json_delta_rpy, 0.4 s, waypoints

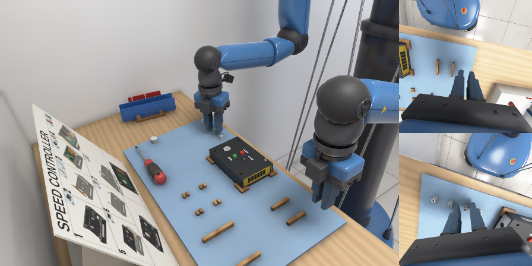R 374 -212 34, 0 0 -100, -47 88 0, 24. L 391 213 95, 0 0 -100, 1 100 0, 12. Camera 774 460 566, -37 -73 -57, -85 52 -10

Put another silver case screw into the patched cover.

{"right": {"position": {"x": 0.0, "y": 0.0, "z": 0.8}, "grip": 0.00}, "left": {"position": {"x": -0.1, "y": 0.0, "z": 0.0}}}
